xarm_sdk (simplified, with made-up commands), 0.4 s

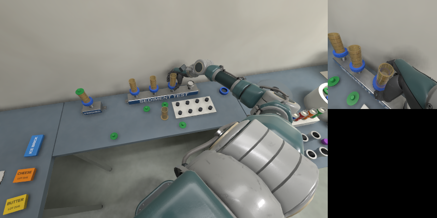R 515 -432 95, 10 42 -90, 98 -21 1, 56, tips 15 11 125, 24 82 125, 6 82 126, -10 40 66, -21 39 59. Base. Head -38 58. Camera 107 -49 708, 42 -33 -85, -62 -78 0
arm.set_servo_cartesian([514.8, -431.8, 95.5, 179.7, -25.5, 77.8])
arm.set_gripper_position(493)
arm.move_thumb(14.8, 11.1, 124.6)
arm.move_index(24.1, 81.7, 125.3)
arm.move_middle(6.5, 81.6, 125.8)
arm.move_ring(-9.6, 40.0, 66.0)
arm.move_little(-21.4, 39.2, 59.3)
base.move(0.0, 0.0, 0.0)
head.move(-38.3, 57.5)

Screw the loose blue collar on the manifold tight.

arm.set_servo_cartesian([514.7, -431.8, 95.5, 179.6, -25.4, 78.3])
arm.set_gripper_position(458)
arm.move_thumb(15.8, 11.0, 124.6)
arm.move_index(24.1, 76.7, 125.3)
arm.move_middle(6.5, 75.6, 125.8)
arm.move_ring(-9.6, 40.0, 66.2)
arm.move_little(-21.3, 39.2, 59.4)
base.move(-0.1, 0.0, 0.0)
